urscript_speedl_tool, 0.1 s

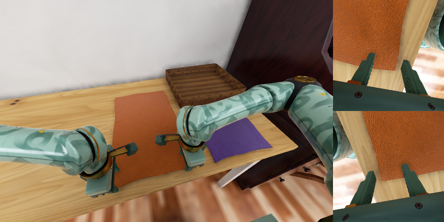R 68 424 171, 0 100 -1, -23 1 97, 48. L -165 424 109, 0 100 0, 23 0 -97, 48. Base. Head -14 46. Camera 1238, 0 72 70, 100 0 0

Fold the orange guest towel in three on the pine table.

speedl(in_tool([0.008, -0.001, 0.048, 0.00, 0.00, 0.00]), a=5) # right
rq_move(143) # right
speedl(in_tool([-0.005, -0.003, 0.048, 0.00, 0.00, 0.00]), a=5) # left
rq_move(143) # left
set_base([0.000, 0.000, 0.00])
set_head([0.00, 0.00])
